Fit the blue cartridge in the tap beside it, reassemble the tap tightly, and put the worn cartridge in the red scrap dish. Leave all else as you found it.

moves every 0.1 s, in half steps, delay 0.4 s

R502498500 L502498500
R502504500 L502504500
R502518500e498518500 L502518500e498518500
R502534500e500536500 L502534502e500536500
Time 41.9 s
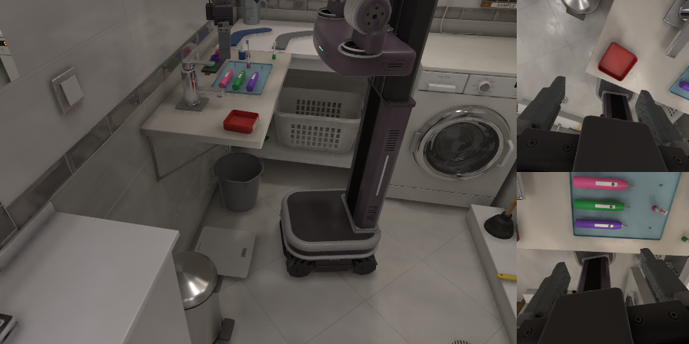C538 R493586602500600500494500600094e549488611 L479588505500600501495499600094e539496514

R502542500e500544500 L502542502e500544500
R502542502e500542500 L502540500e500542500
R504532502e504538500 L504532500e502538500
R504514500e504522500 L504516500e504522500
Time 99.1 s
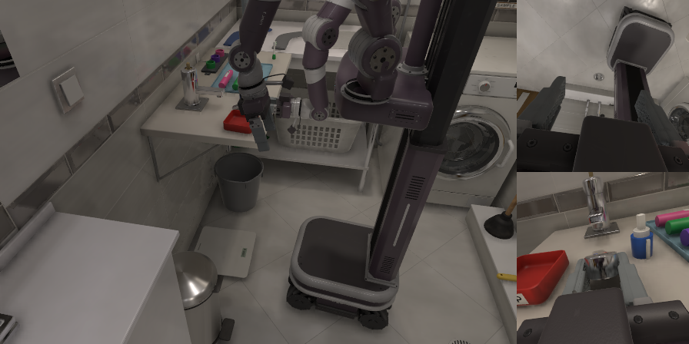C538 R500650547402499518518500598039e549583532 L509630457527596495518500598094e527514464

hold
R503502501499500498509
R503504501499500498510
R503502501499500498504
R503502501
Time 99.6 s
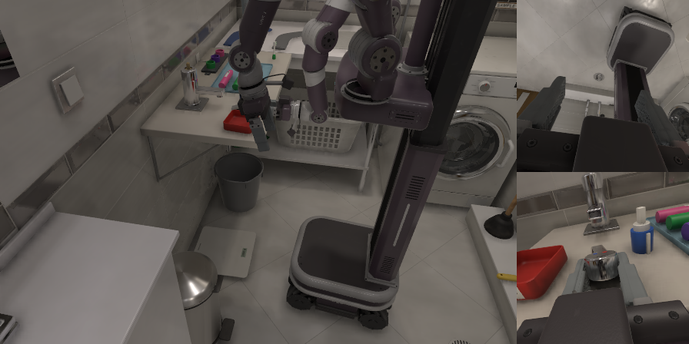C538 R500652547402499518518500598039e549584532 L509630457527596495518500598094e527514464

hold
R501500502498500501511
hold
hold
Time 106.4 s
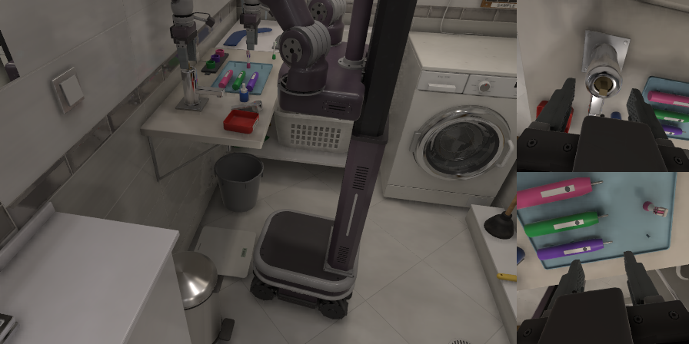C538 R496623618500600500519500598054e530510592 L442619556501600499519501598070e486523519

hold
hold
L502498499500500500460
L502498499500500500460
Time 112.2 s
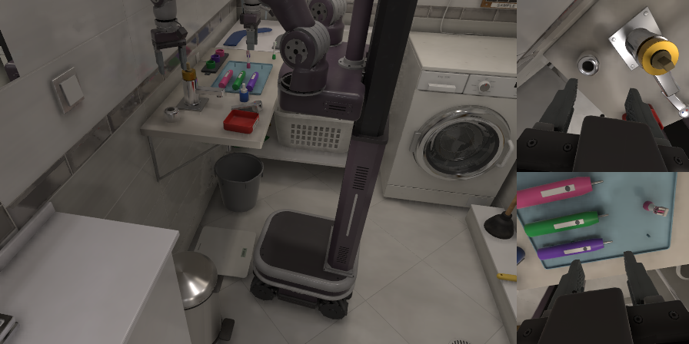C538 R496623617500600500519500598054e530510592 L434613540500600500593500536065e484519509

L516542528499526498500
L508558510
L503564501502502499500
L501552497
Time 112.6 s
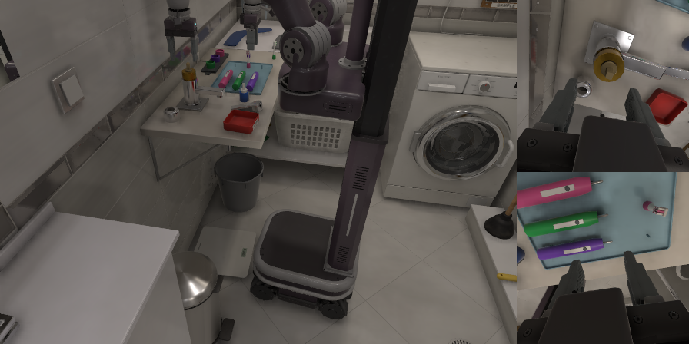C538 R496623618500600500519500598054e530510592 L441613555500600500599500485065e487521517

L501534497501500502460
L503514497501500502460
L503502497500500500460
L503498497500500500490
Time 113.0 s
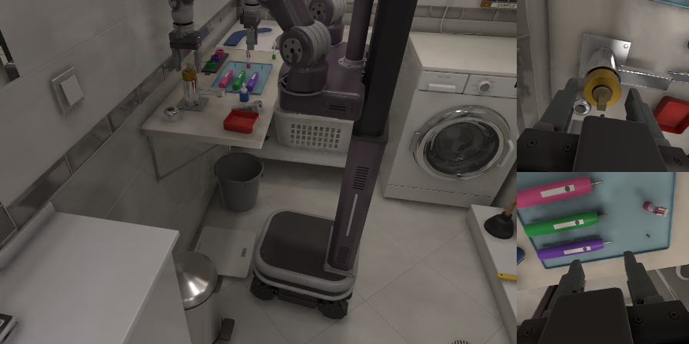C538 R496623618500600500519500598054e530510592 L441625556501600500598499481065e485526520

L503498497502500499490
L503498497502500499490
hold
hold
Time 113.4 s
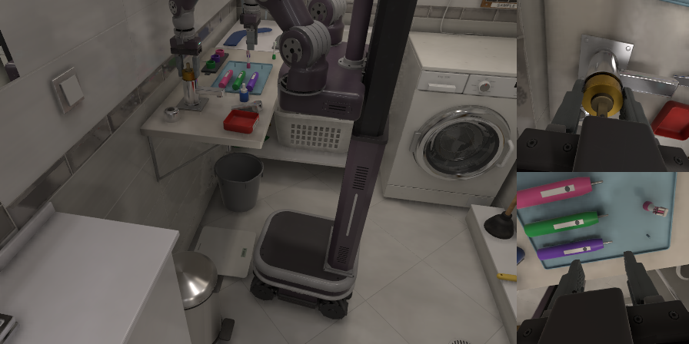C538 R496623618500600500519500598054e530510592 L441628556500600500598500481048e484528521

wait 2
L503498497500472500500
L503498497500440500500
L503498497500414500500
L503498497500398500500
L503498497500390500500
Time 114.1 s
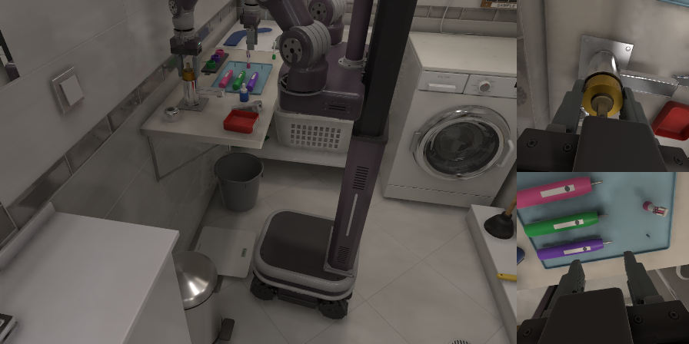C538 R496623618500600500519500598054e530510592 L441628556500600500598500483048e484528521

L503498497500388500500
L503498497501388502500
L503498497501390502500
L503498497501388502500
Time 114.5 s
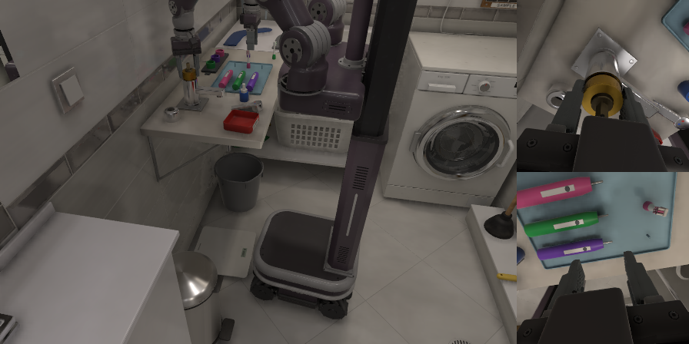C538 R496623618500600500519500598054e530510592 L441628556500600500588500547048e484528521

L504498499502388499500
L504498499502388499500
L504498499503388501500
L504498499503388501500
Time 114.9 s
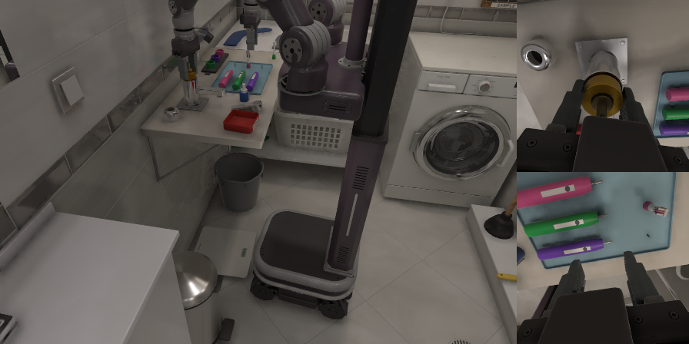C538 R496623617500600500519500598054e530510592 L441628556500600500536500593048e484528521

L504498499503388501500
L504498499503390501500
L504498499503388501500
L504498499503388501500
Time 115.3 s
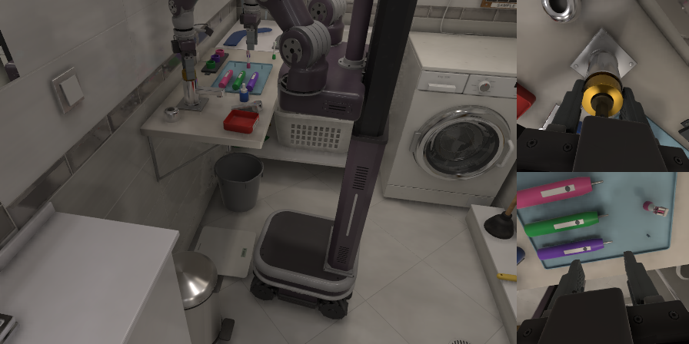C538 R496623617500600500519500598054e530510592 L441628556500600499455501589048e484528521

L504498499503390501500
L502498499501388502500
L502498499501396502500
L502498499501434502500
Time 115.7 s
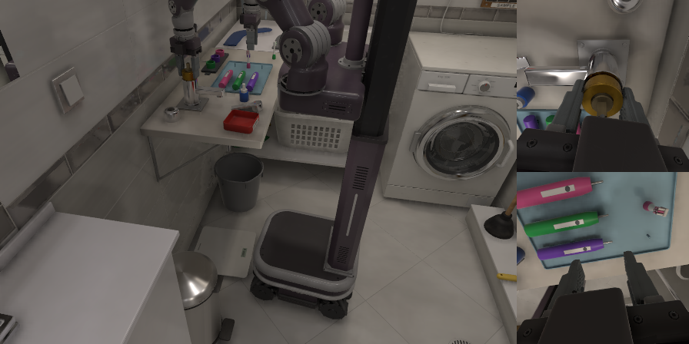C538 R496623617500600500519500598054e530510592 L441628556501600499404501527048e484528521

hold
hold
hold
L502500499501500502510
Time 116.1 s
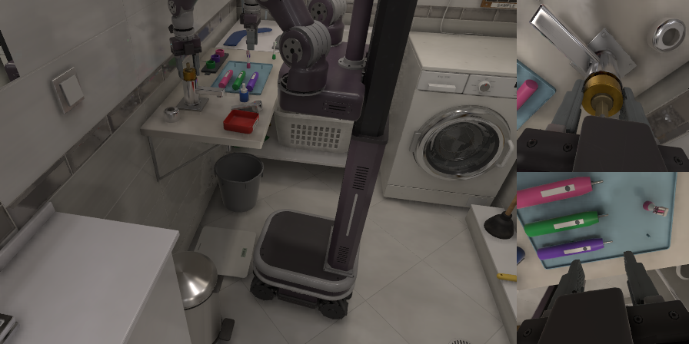C538 R496623617500600500519500598054e530510592 L441628556501600500413501450048e484528521

L502500499501500502509
hold
hold
L501498497500524500500
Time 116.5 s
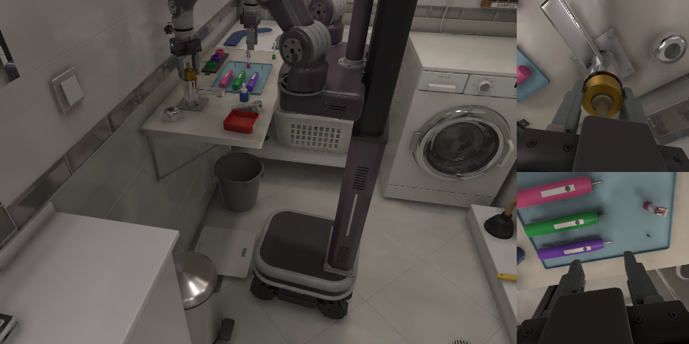C538 R496623617500600500519500598054e530510592 L441628556501600500419501441048e484528521

L501498497500568500500
L501498497500602500500
L501498497500612500500
L501498497500612500500
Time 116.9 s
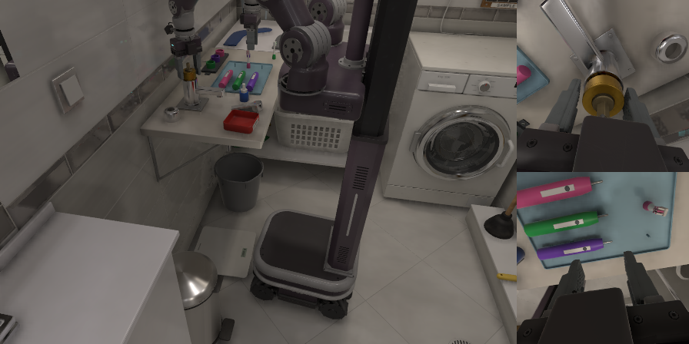C538 R496623618500600500519500598054e530510592 L441628556500600500418501443057e484528521

L501498497500612500500
L501498497500612500500
L501498497500612500500
L501498497500612500500
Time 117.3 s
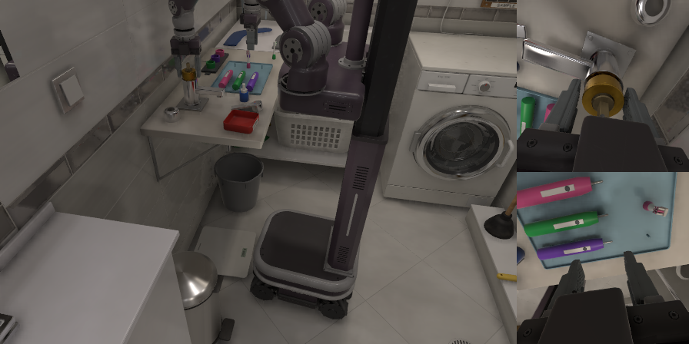C538 R496623618500600500519500598054e530510592 L441628556501600500401501512057e484528521

L501498497500612500500
L501498497500612500500
L502498499500612500500
L502498499500612500500
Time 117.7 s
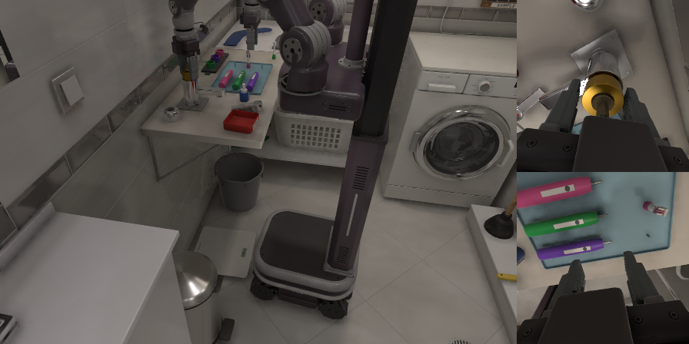C538 R496623618500600500519500598054e530510592 L441628556500600500443500582057e484528521

L501498497498614501500
L501498497498614501500
L501498497500612500500
L501498497500612500500
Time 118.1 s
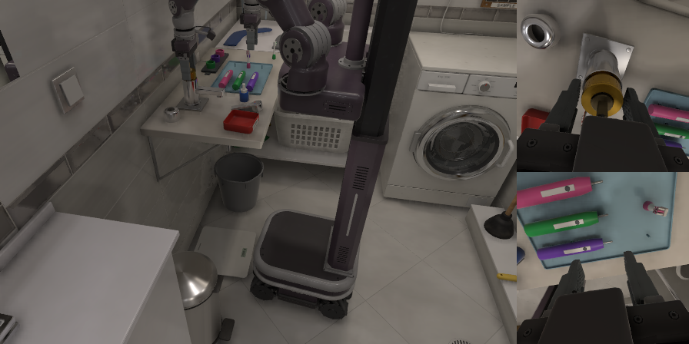C538 R496623618500600500519500598054e530510592 L441628556500600500523500597057e484528521

L501498497500612500500
L501498497500612500500
L501498497498612501500
L501498497498612501500
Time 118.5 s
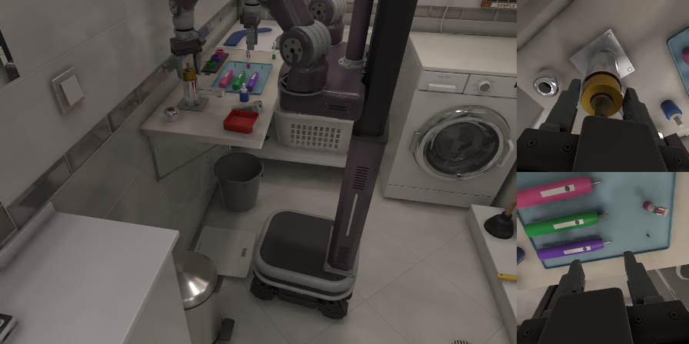C538 R496623618500600500519500598054e530510592 L441628556500600500588500547057e484528521

L504498499500614500500
L501498497500614500500
L501498497500612500500
L501500497500614500500
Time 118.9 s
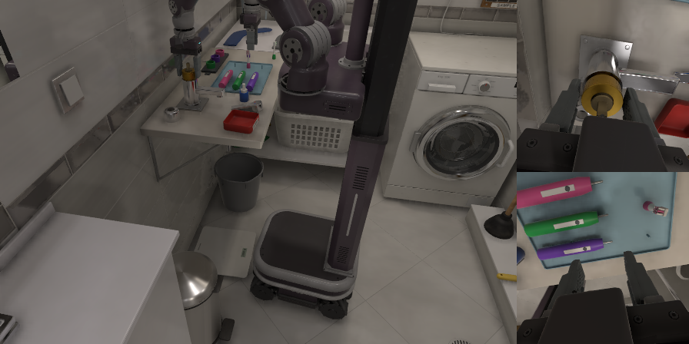C538 R496623617500600500519500598054e530510592 L441628556500600500594500466057e484528521

L501500497500612500500
L501498497500588500460
L501498497500544500460
L501498497500512500460
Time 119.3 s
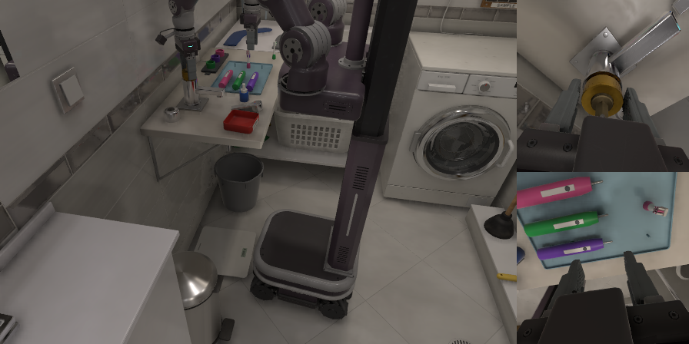C538 R496623618500600500519500598054e530510592 L441628556500600500527500404057e484529521

L502498499500500500490
L502498499500474500490
L502498499500430500490
L501498497501398502500
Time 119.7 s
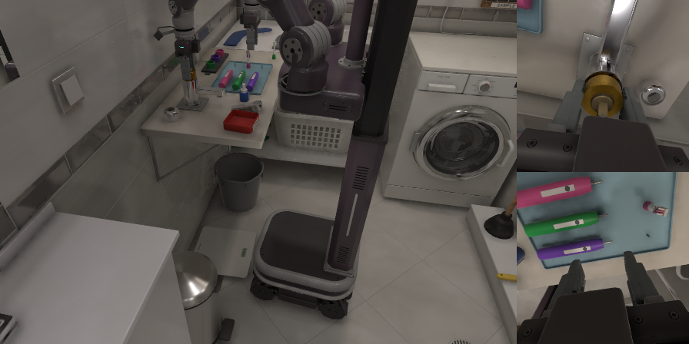C538 R496623618500600500519500598054e530510592 L441628556500600500487500401048e484529521

L501498497501388502500
L501498497500386500500
L501498497502386499500
L501498497503386501500
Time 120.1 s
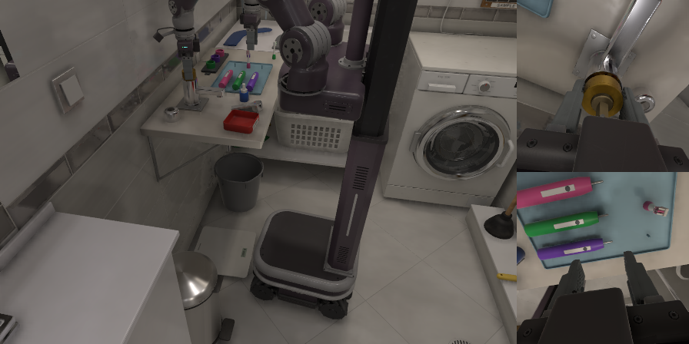C538 R496623617500600500519500598054e530510592 L441628556500600500520500402048e484529521

Re500500500 L503498497501388502500e497494503
L503498497501388502500
L503498497501388502500
L503498497501386502500
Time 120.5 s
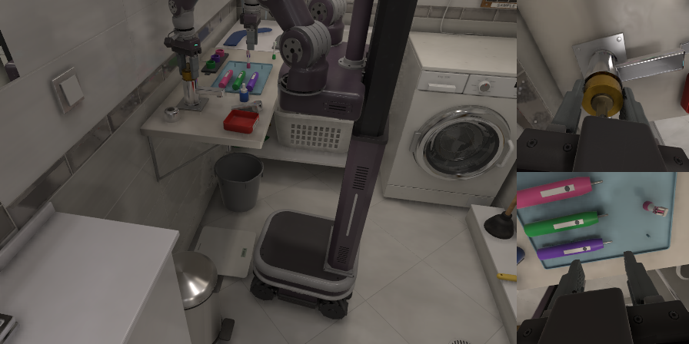C538 R496623618500600500519500598054e530510592 L441628556500600500587499450048e484529521

L503498497501386502500
L503498497501388502500
L503498497501388502500
L503498497501388502500
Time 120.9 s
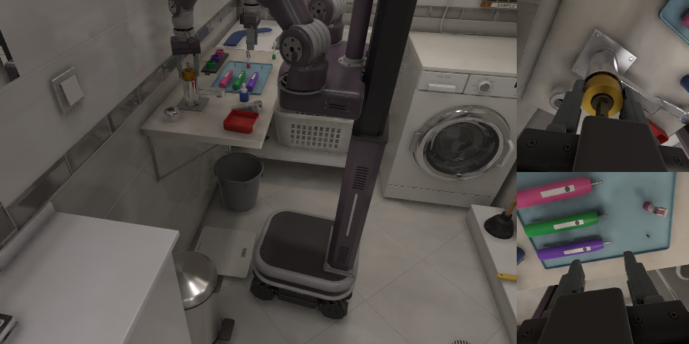C538 R496623618500600500519500598054e530510592 L441628556501600500595499532048e483528521

L503498497501386502500
L504498499501386502500
L504498499501386502500
L504498499500386500500
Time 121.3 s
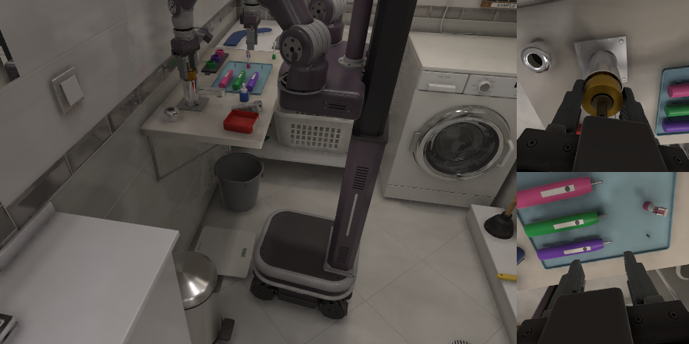C538 R496623618500600500519500598054e530510592 L441628556501600500540500592048e483528521

L504498499500388500500
L504498499500388500500
L504498499501388502500
L504498499501388502500
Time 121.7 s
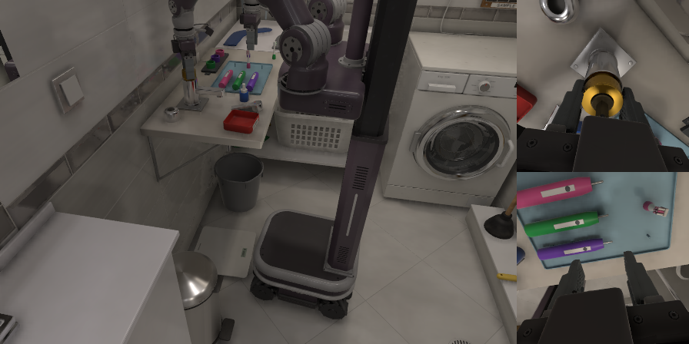C538 R496623617500600500519500598054e530510592 L441628556500600500458500591048e484528521

L504498499503386501500
L504498499503386501500
L504498499501388502500
L502498499501414502500
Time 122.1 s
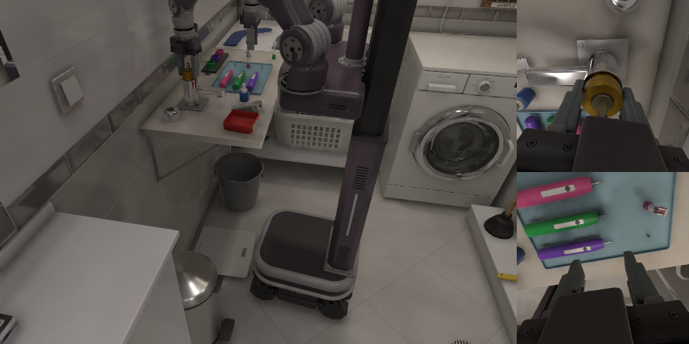C538 R496623617500600500519500598054e530510592 L441628556500600500404500529048e484528521

L502498499501456502500
hold
hold
L502498499501500502510
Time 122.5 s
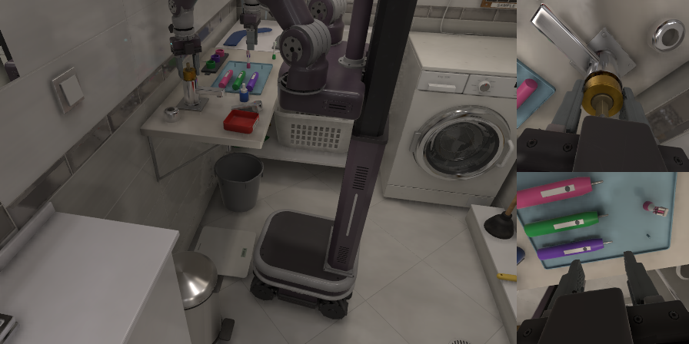C538 R496623617500600500519500598054e530510592 L441628556501600500414501450048e484528521

hold
L501498497501508502500
L501498497500548500500
L501498497500590500500
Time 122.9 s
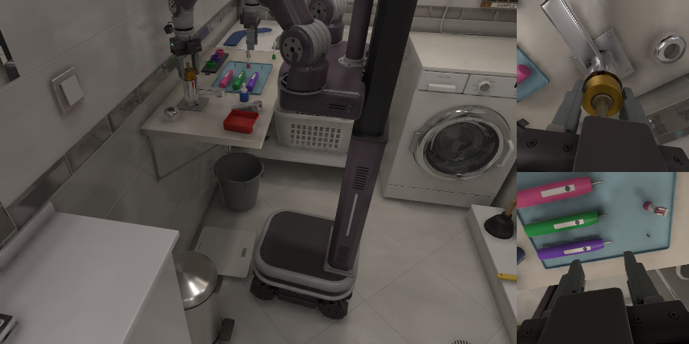C538 R496623617500600500519500598054e530510592 L441627556501600500420500440058e484528521

L501500497500610500500
L501500497500612500500
L501498497500612500500
L501498497500612500500
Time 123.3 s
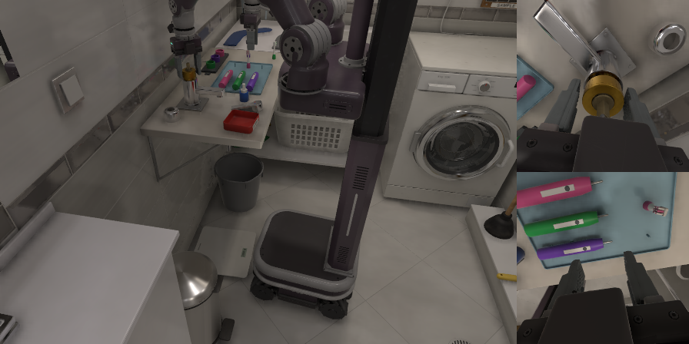C538 R496623618500600500519500598054e530510592 L441627556500600500408500462058e484528521

L501498497498614501500
L502498499498614501500
L502498499500614500500
L501498497500612500500
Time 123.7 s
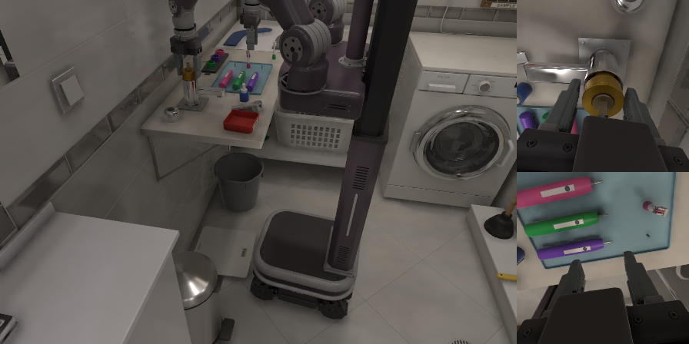C538 R496623618500600500519500598054e530510592 L441628556500600500409500542058e484528521

L501498497500612500500
L501498497499612498500
L501498497498614501500
L501498497498614501500
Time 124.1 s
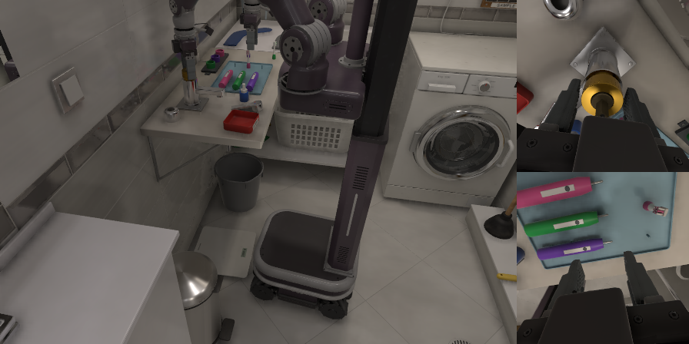C538 R496623618500600500519500598054e530510592 L441628556500600500471500596058e484528521

L501498497500614500500
L501498497500612500500
L501498497500612500500
L502498499498614501500
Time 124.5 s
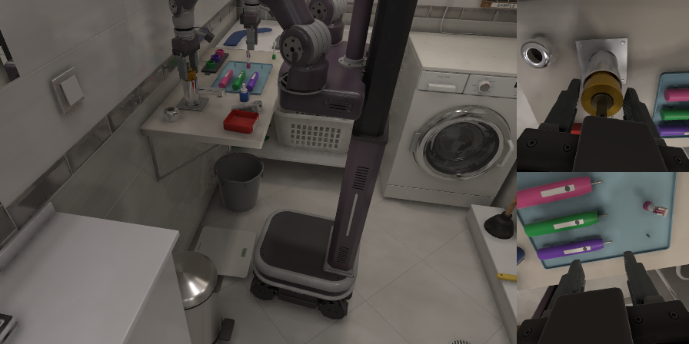C538 R496623618500600500519500598054e530510592 L441628556500600500553500585058e484528521

L501498497498612501500
L501498497500614500500
L501498497500612500500
L501498497500612500500
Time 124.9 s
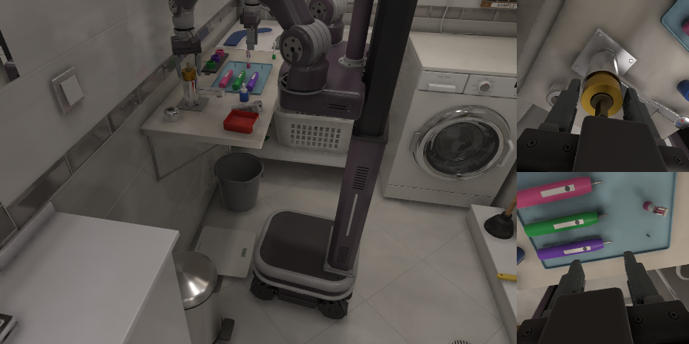C538 R496623617500600500519500598054e530510592 L441627556500600500598500518058e484528520

L501498497498614501500
L501500497498612501500
L504500499500612500500
L502498499500606500460
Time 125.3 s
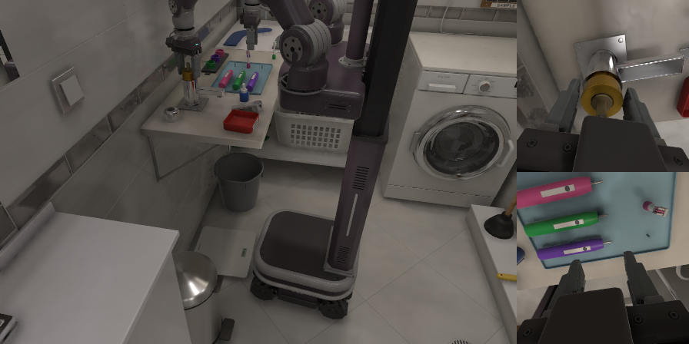C538 R496623617500600500519500598054e530510592 L441627556500600500572500430058e484528521

L501496497500566500460
L501498497500524500460
L499498498500502500490
L499498498500492500490
